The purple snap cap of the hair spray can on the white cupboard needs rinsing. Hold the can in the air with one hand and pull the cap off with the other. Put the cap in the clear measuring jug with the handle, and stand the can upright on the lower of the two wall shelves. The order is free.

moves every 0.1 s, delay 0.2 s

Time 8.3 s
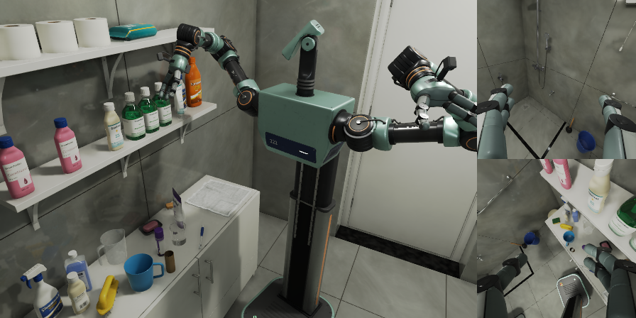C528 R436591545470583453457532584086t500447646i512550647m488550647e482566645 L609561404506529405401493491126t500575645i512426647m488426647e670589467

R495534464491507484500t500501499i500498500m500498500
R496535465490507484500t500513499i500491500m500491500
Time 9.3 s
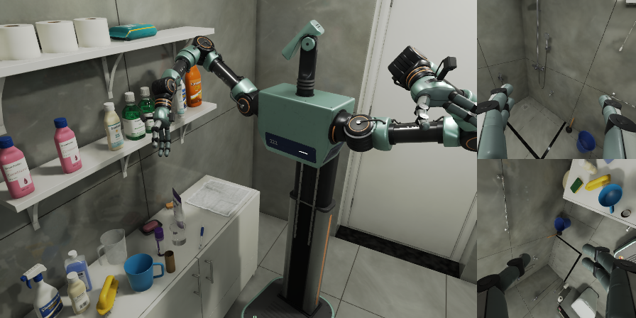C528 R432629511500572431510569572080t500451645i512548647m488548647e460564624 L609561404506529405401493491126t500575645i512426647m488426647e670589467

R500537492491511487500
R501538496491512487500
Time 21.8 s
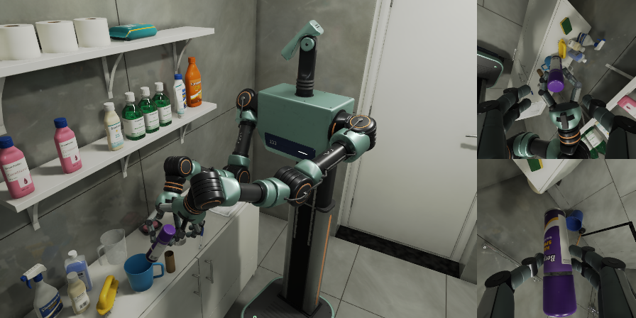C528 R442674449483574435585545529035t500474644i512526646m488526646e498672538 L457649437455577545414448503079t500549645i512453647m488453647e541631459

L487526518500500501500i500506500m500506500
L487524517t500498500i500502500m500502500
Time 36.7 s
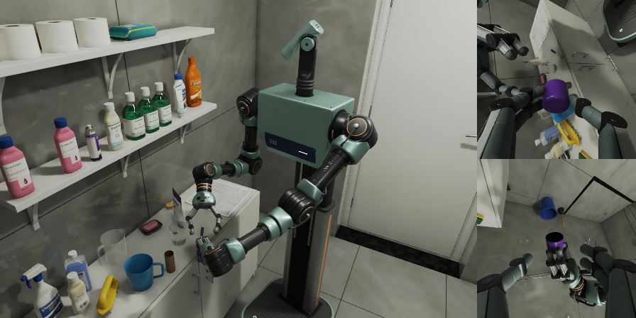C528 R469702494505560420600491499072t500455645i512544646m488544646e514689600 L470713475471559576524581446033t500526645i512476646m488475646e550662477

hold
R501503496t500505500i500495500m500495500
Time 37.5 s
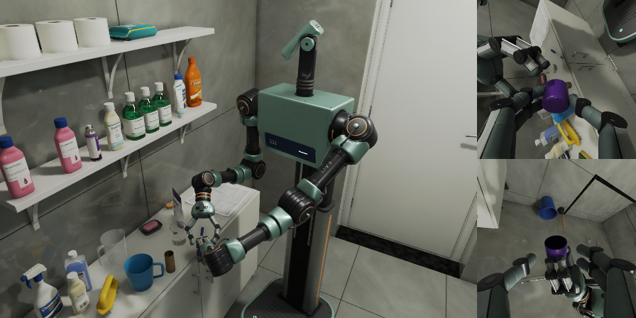C528 R469709485505560420600491500060t500461645i512538646m488538646e518690591 L470713475471559576524581446033t500526645i512476646m488475646e550662477

R502506491t500510499i500493500m500492500
R502503496t500498500i500501500m500500501
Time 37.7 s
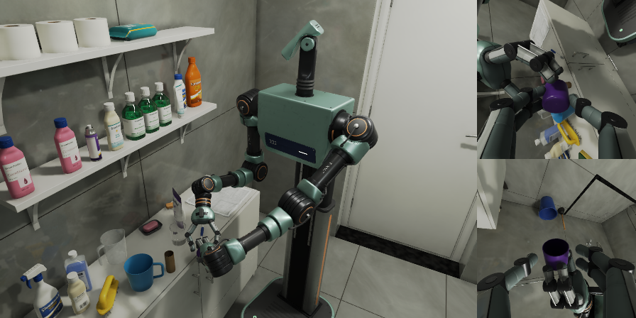C528 R469712480505560421600491500054t500464645i512535646m488536646e520690586 L470713475471559576524581446033t500526645i512476646m488475646e550662477

R501501499i500501500m500501500
Rt500496501
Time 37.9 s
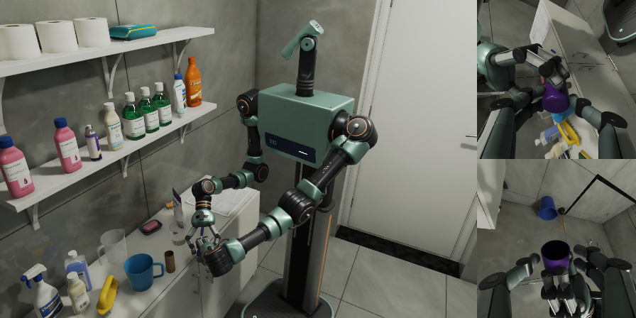C528 R469713479505561421600492499048t500468645i512533646m488533646e521690583 L470713475471559576524581446033t500526645i512476646m488475646e550662477

Rt500504501i500496501m500495500
Rt500511500i500488500m500488500
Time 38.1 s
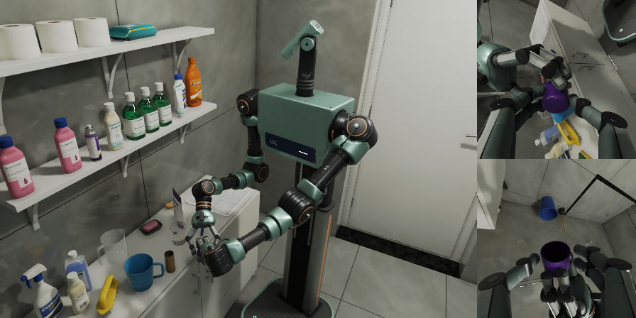C528 R469714479505561421600492499052t500465645i512534646m488534647e521689583 L470713475471559576524581446033t500526645i512476646m488475646e550662477

Rt500512500i500488500m500488500
Rt500503499i500497499m500497499
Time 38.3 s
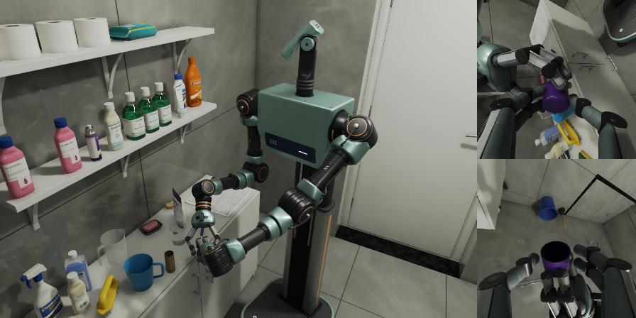C528 R469714479505561421600492499049t500467646i512533647m488532647e521689583 L470713475471559576524581446033t500526645i512476646m488475646e550662477

Rt500512496i500493497m500492497
Rt500524491i500484495m500483494
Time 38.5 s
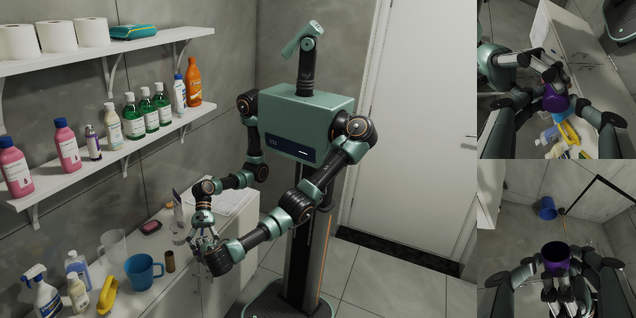C528 R469714479505561421600492499038t500472645i512526646m488527646e521689583 L470713475471559576524581446033t500526645i512476646m488475646e550662477

Rt500531486i500477492m500476491
Rt500530487i500478493m500477492
Rt500531487i500477493m500475492
Ri500477492
hold
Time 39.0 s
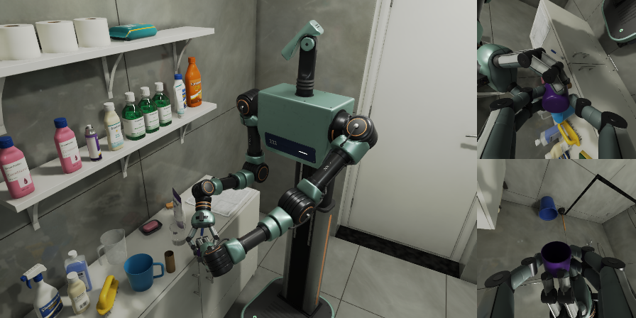C528 R469714479505561421600492499035t500474645i512525646m488526646e521689582 L470713475471559576524581446033t500526645i512476646m488475646e550662477

Lt500476491i500518494m500518494
Lt500492498i500507499m500506499
Lt500501500i500499500m500499500
Lt500502500i500498500m500498500
Lt500503500i500497500m500497500
Lt500504500i500497500m500497500
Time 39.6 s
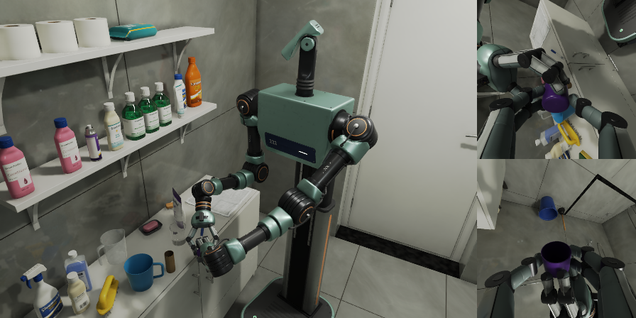C528 R469714479505561421600492499035t500474645i512525646m488526646e521689583 L470713475471559576524581446035t500527645i512475647m488474647e550662477

Lt500508500i500491500m500492500
Lt500506500i500490500m500494500
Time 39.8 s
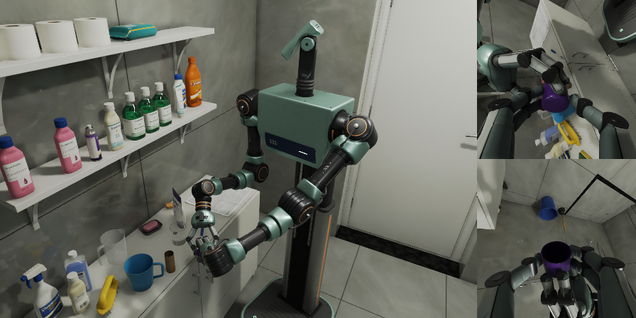C528 R469714479505561421600492499035t500474645i512525646m488526646e521689583 L470713475471559576524581446039t500528645i512473647m488472647e550662477

Li500493500
Lt500502500i500498500
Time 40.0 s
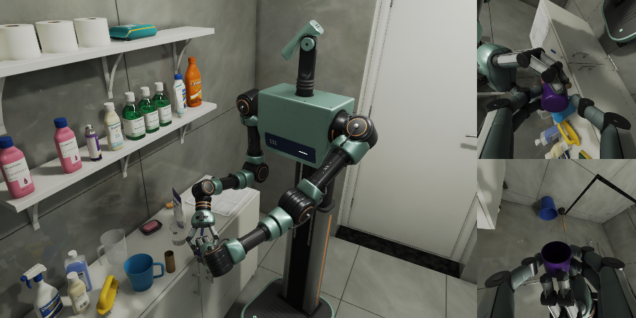C528 R469714479505561421600492499035t500474645i512525646m488526646e521689583 L470713475471559576524581446044t500531645i512471647m488470647e550662477

Lt500505500i500497500m500496500
L503496498t500509500i500493500m500491500
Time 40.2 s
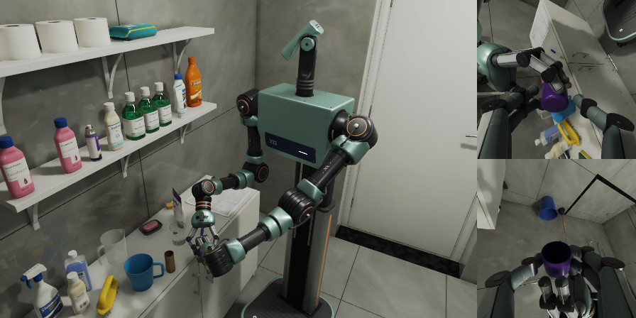C528 R469714479505561421600492499035t500474645i512525646m488526646e521689583 L470713475471559576524581446052t500535645i512464647m488466647e550662477

R501498501 L504493493m500492500
R501495505 L507488486
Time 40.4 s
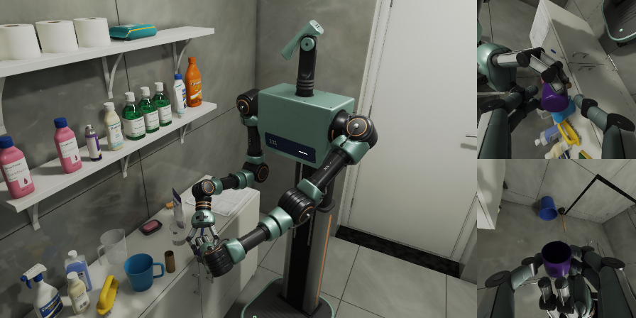C528 R469714479505561421600492499035t500474645i512525646m488526646e521689583 L470713475471559576524581446054t500536645i512464647m488465647e550662477

R499491512 L509483480
R489490522501503500500 L510481477
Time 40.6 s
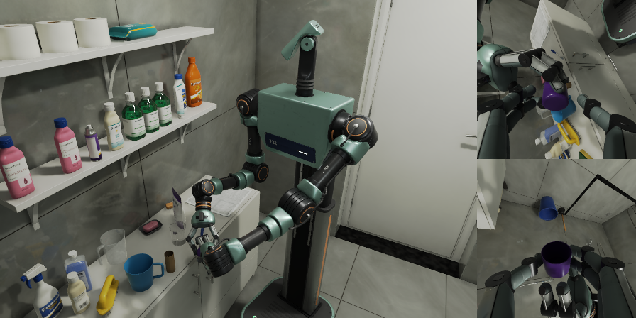C528 R469714479505561421600492499035t500474645i512525646m488526646e521689583 L471712474471559576524581446065t500542645i512459647m488459647e550662476

R478491529502507500500 L509481478
R465497530504512500500 L507485484
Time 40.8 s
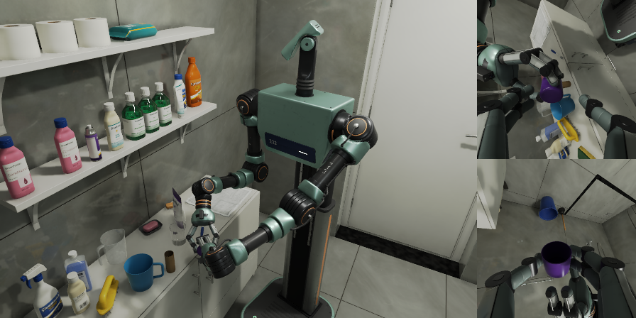C528 R469712481505561421600492499035t500474645i512525646m488526646e520690585 L472709469471559576524581446069t500544645i512458647m488458647e551662474

R456505528505515500500 L505490491
R451510523505516501500 L503495496
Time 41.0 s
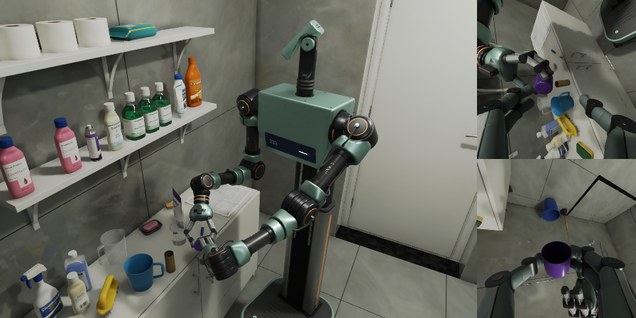C528 R465710486501562421600492495035t500474645i512525646m488526646e516690591 L474705464471559576524581446069t500544645i512458647m488458647e552660471

R451513521504516501500
R451514520504516501500
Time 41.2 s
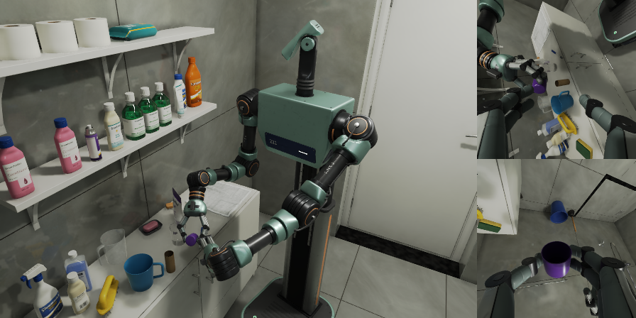C528 R455711492493565424598492484035t500474645i512525646m488526646e509689597 L475703462471559576524581446069t500544645i512458647m488458647e552660470

R453514520503516501500
R453513520503516501500
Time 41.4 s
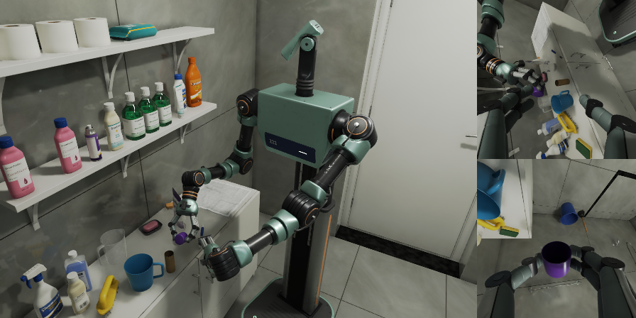C528 R444714497484567427596493473035t500474645i512525646m488526646e502687601 L475702462471559576524581446069t500544645i512458647m488458647e552659469

R452514521503516501500
R453514521502516501500
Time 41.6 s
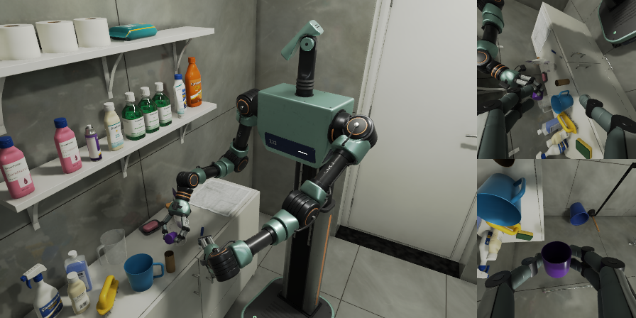C528 R434717501476569431592494462035t500474645i512525646m488526646e497686604 L475702462471559576524581446069t500544645i512458647m488458647e552659469

R452514522502516501500
R453513522502516501500
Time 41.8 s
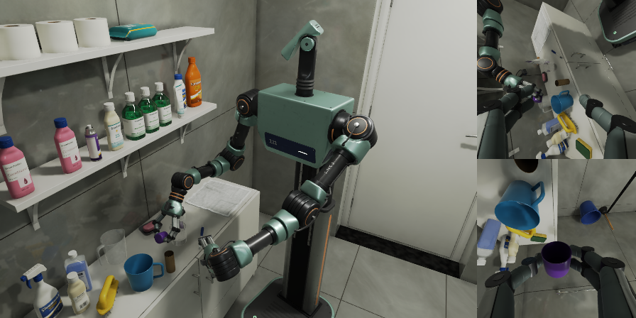C528 R423720505468570436587495452035t500474645i512525646m488526646e492684605 L475702462471559576524581446069t500544645i512458647m488458647e552659469

R454513523502516501500
R454512525501517501500
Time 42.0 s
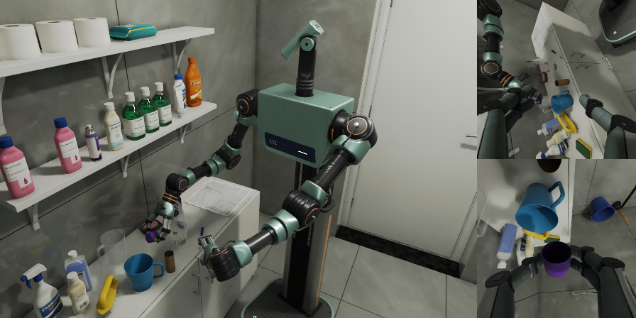C528 R413724510461570441581496442035t500474645i512525646m488526646e488683605 L475702462471559576524581446069t500544645i512458647m488458647e552659469

R454511525501517501500
R454511526501516501500
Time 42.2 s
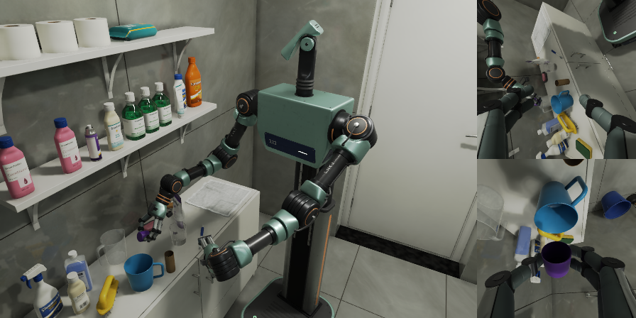C528 R403727514454571446574497433034t500474645i512525646m488526646e484682604 L475702462471559576524581446069t500544645i512458647m488458647e552659469

R454511526501516501500
R455511528501517501500
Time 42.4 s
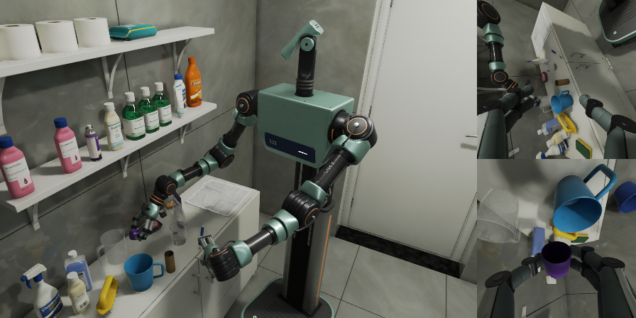C528 R393729520448571453566498425034t500474645i512525646m488526646e480680603 L475702462471559576524581446069t500544645i512458647m488458647e552659469

R457509528501516502500
R459508528501516502500
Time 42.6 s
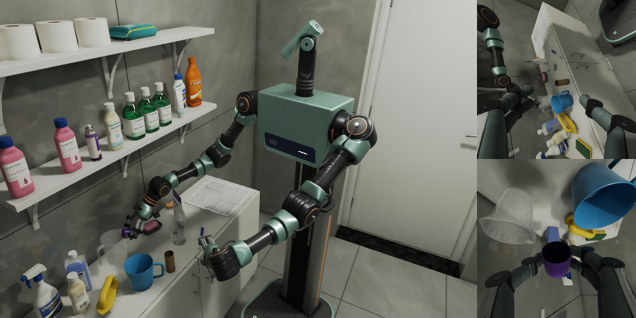C528 R382732525443571459556498418034t500474645i512525646m488526646e476679600 L475702462471559576524581446069t500544645i512458647m488458647e552659469

R464506526501514501500
R476503519500510501500
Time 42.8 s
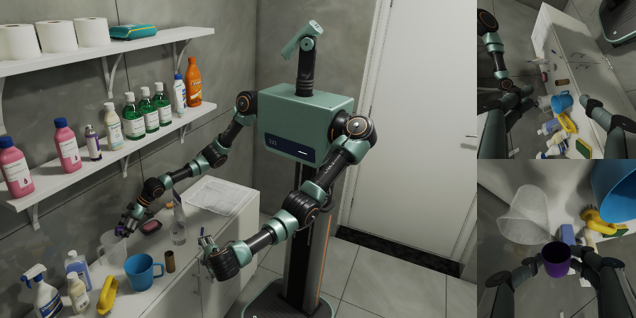C528 R373735531438571467547499412034t500474645i512525646m488526646e473677597 L475703462471559576524581446069t500544645i512458647m488458647e552659469

R485501513500507501500
R494499506
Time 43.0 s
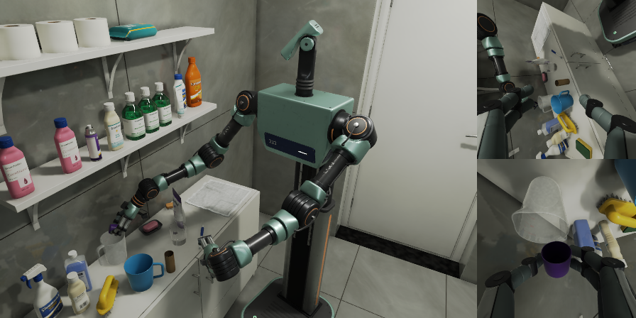C528 R364736537434571473537500407034t500474645i512525646m488526646e469675593 L475702462471559576524581446069t500544645i512458647m488458647e552660469

hold
hold
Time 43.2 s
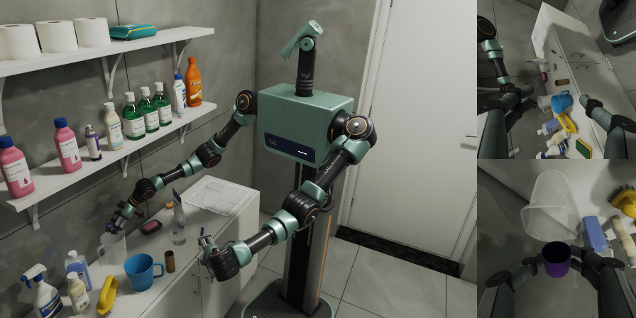C528 R360737540433570477532500405034t500474645i512525646m488526646e467674592 L475703462471559576524581446069t500544645i512458647m488458647e552660469

hold
hold
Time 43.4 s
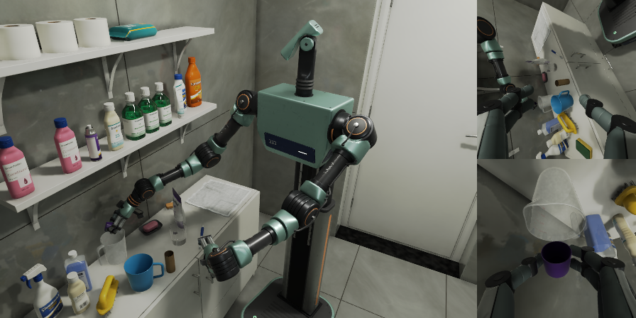C528 R360737540432570477531500405034t500474645i512525646m488526646e466674591 L475702462471559576524581446069t500544645i512458647m488458647e552660469

R501503501500501500500
R500507501501501499500
R500513501501500498500
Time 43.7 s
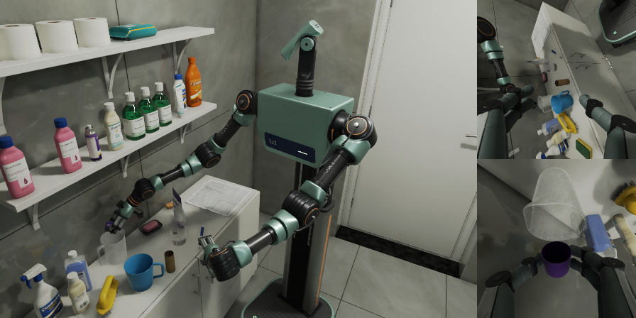C528 R360737540432570478531500405034t500474645i512525646m488526646e467674591 L475702462471559576524581446069t500544645i512458647m488458647e552660469

R499516500501500497500
R500517501
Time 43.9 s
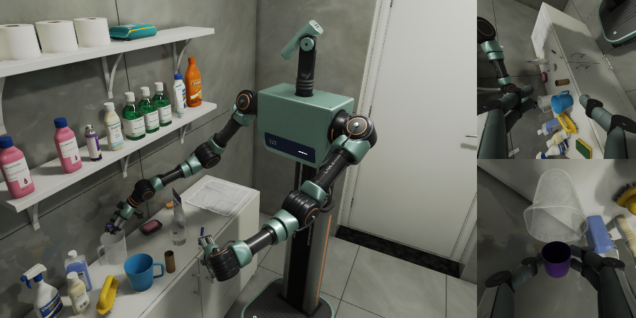C528 R359739541432571479531500405034t500474645i512525646m488526646e466673590 L475702462471559576524581446069t500544645i512458647m488458647e552660469

R500514500501500498500
R502512501501500498500
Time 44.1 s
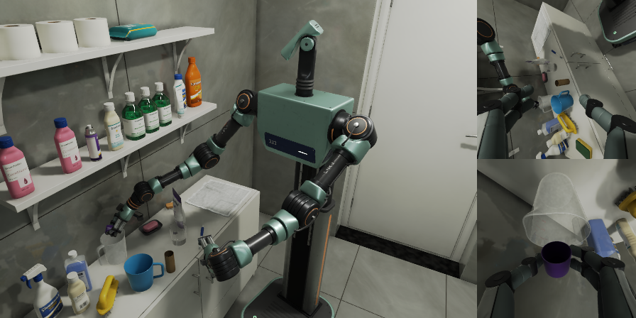C528 R359743541434572479531500405034t500474645i512525646m488526646e465672587 L475702462471559576524581446069t500544645i512458647m488458647e552659469

R502508500t500523492i500482495m500481494
R502504500500500499500t500508498i500494499m500493499
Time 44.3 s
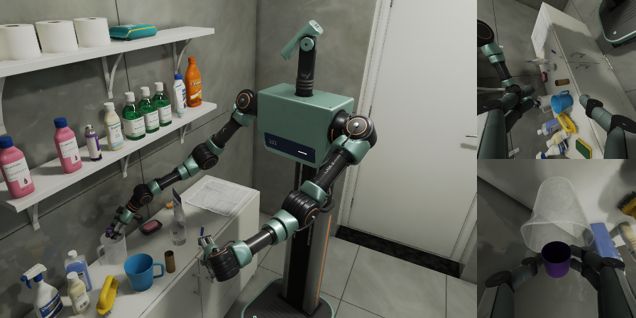C528 R359746541435573479531500405034t500474645i512525646m488526646e464671584 L475703462471559576524581446069t500544645i512458647m488458647e552660469

Rt500499500i500501500m500501500
Rt500498500i500502500m500502500
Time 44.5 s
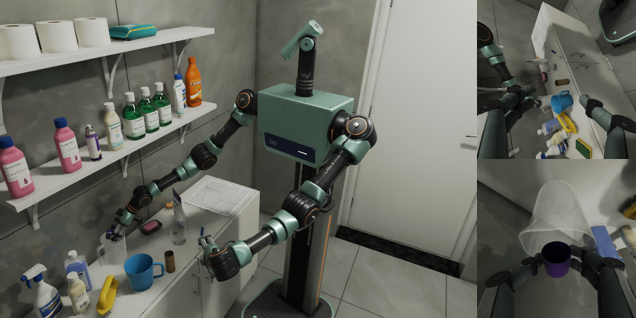C528 R359748541436574480531500405035t500474645i512525646m488526646e463671582 L475703462471559576524581446069t500544645i512458647m488458647e552660469

Rt500497500i500503500m500503500
R502498501i500503500m500503500
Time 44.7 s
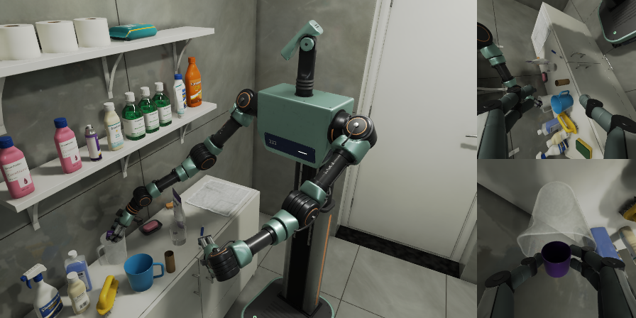C528 R359749541436574479531500405037t500473645i512526646m488527647e462670581 L475702462471559576524581446069t500544645i512458647m488458647e552660469

Rt500498500
Ri500502500
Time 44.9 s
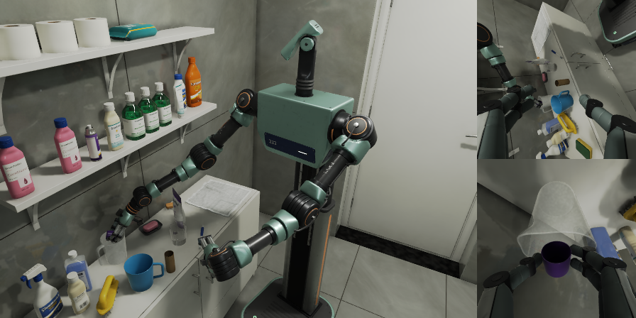C528 R359749541436574480531500405040t500471645i512528646m488529647e462670581 L475702462471559576524581446069t500544645i512458647m488458647e552660469

R502497500t500498500
R501492501500500501500i500501500m500501500
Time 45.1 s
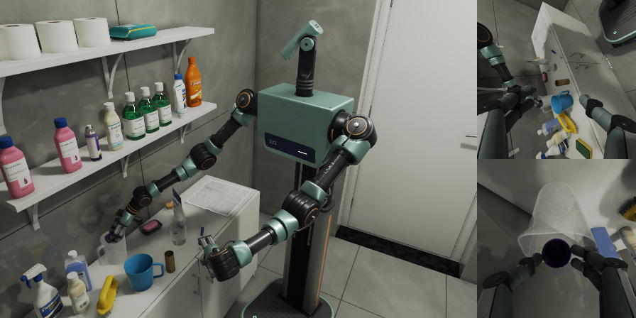C528 R359749541436574480531500405043t500470645i512530647m488530647e462670581 L475702462471559576524581446069t500544645i512458647m488458647e552660469

R502486499499500502500i500501500
R508476492497500503500
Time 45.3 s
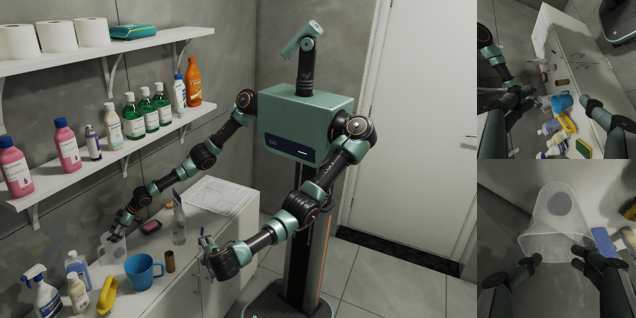C528 R359749541436574480531500405044t500469645i512530647m488531647e462670581 L475702462471559576524581446069t500544645i512458647m488458647e552660469

R516470482496499503500
R524469470495498501500
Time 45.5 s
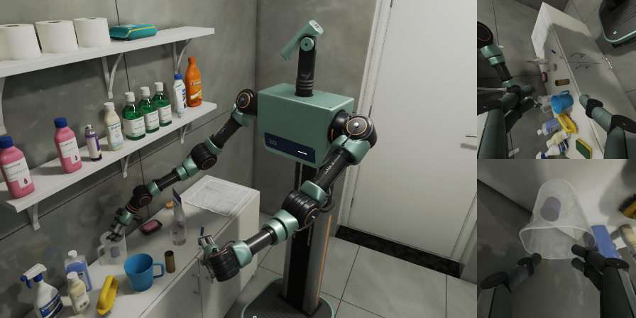C528 R358746541435574479531500405046t500468645i512531647m488531647e463671583 L475703462471559576524581446069t500544645i512458647m488458647e552660469

R529473462494497498500t500495501i500505500m500505500
R531478461494497497500t500487501i500513500m500513500
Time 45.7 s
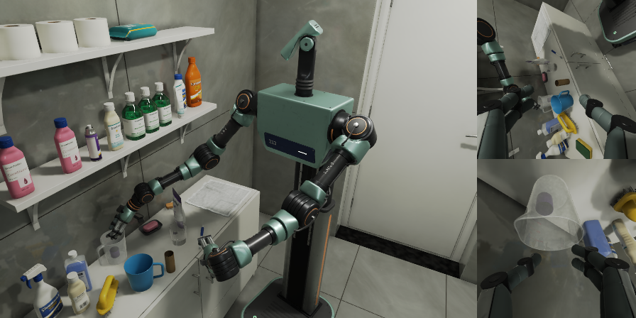C528 R361741537434572477531498405046t500468645i512531647m488531647e467674588 L475702462471559576524581446069t500544645i512458647m488458647e552660469

R528482465494497497500t500486500i500514500m500514500
R521487474495497498500m500510500
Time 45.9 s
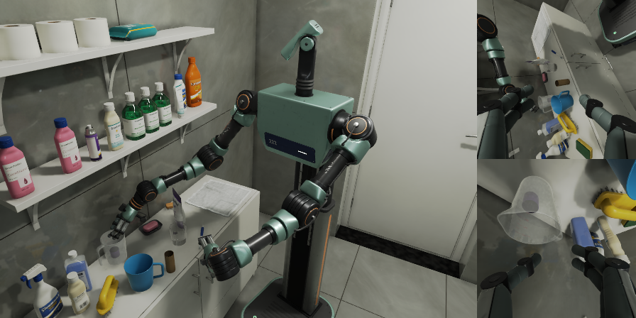C528 R367735529435571473533494406047t500467645i512532647m488532647e470676589 L475702462471559576524581446069t500544645i512458647m488458647e552659469

R513491485
R507495493499499499500
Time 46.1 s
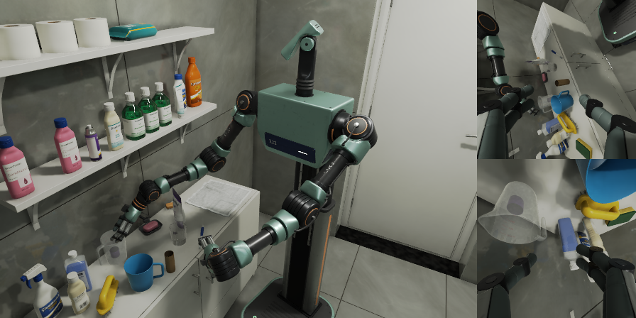C528 R373731522438572468535489407065t500458646i512541647m488541647e473678588 L475703462471559576524581446069t500544645i512458647m488458647e552659469

hold
R501498500
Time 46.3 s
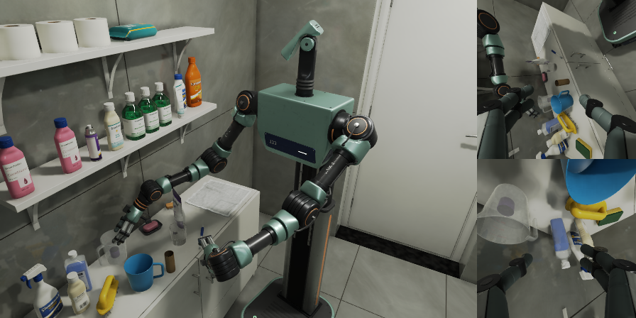C528 R376730518439571466536487408074t500454645i512545647m488545647e474679588 L475702462471559576524581446069t500544645i512458647m488458647e552659469

hold
hold
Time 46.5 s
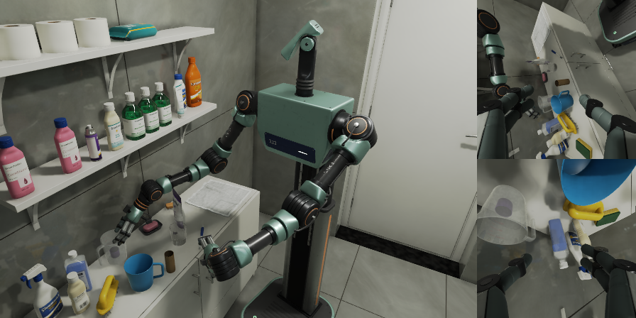C528 R376729517439572466536486408075t500453645i512545647m488545647e474679588 L475702462471559576524581446069t500544645i512458647m488458647e552659469

hold
hold
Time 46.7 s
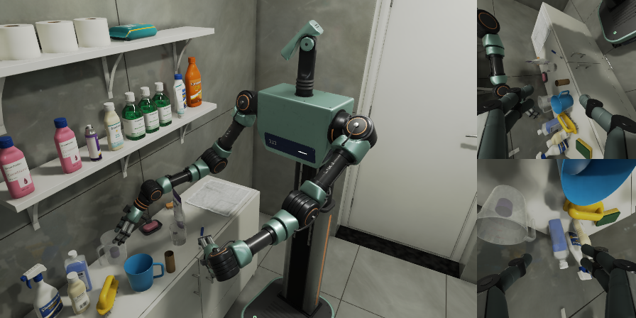C528 R376729517439572466536486408075t500453645i512545647m488545647e474679588 L475702462471559576524581446069t500544645i512458647m488458647e552659469

hold
hold
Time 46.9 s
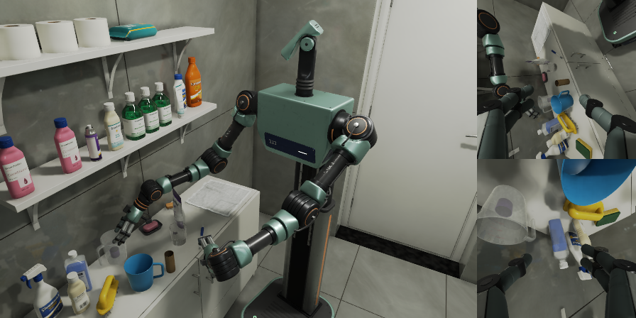C528 R376729517439572466536486408075t500453645i512545646m488545647e474679588 L475702462471559576524581446069t500544645i512458647m488458647e552659469

hold
hold
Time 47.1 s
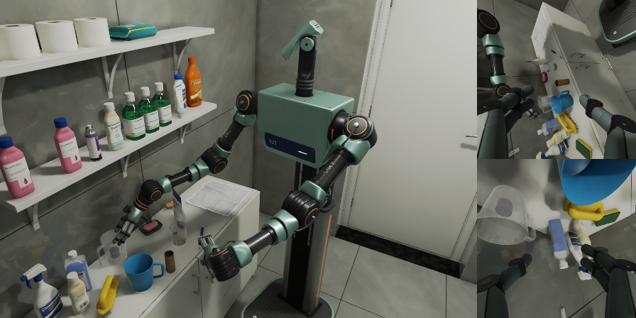C528 R376729517439572466536486408075t500453645i512545646m488545647e474679588 L475702462471559576524581446069t500544645i512458647m488458647e552660469

hold
hold
